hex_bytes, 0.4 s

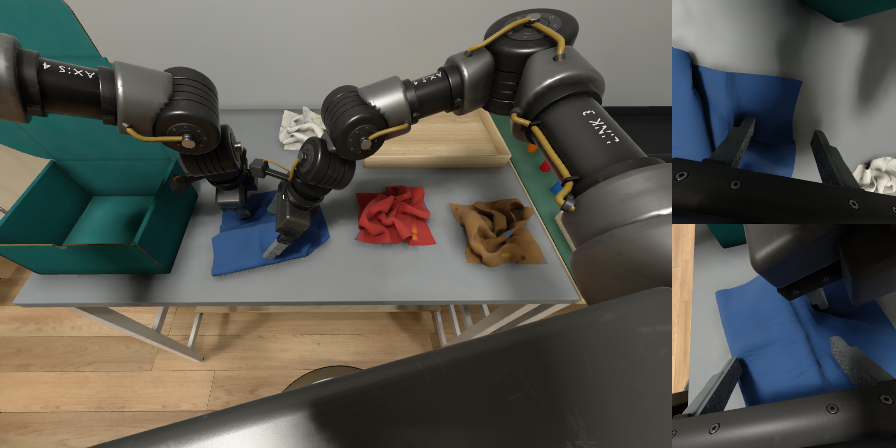R -133 482 322, -56 83 -5, -7 1 100, 104. L -206 486 412, -6 94 33, -7 -34 94, 66. Base. Head -14 55. Camera 514, 0 82 57, 100 0 0

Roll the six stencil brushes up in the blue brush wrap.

8047C480C8008008000D4800800800800800800657800800800800800
